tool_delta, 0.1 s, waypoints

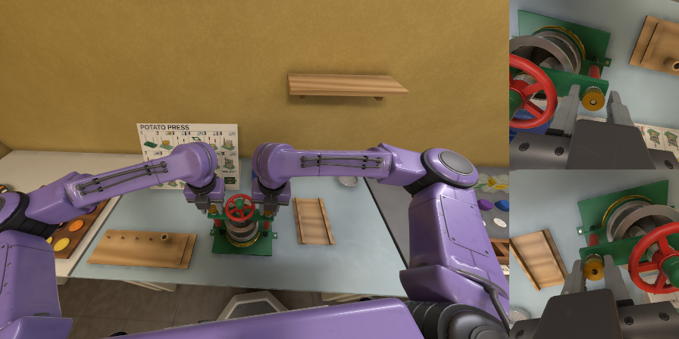R 41 462 244, 0 100 0, -100 0 8, 27. L -128 468 252, 0 100 0, -100 0 1, 39. Base. Head -6 49. Camera 669, 0 75 66, 100 0 0

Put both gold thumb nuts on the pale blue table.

R500500499500500501490 L500500500500500500481 B500500500 E500500
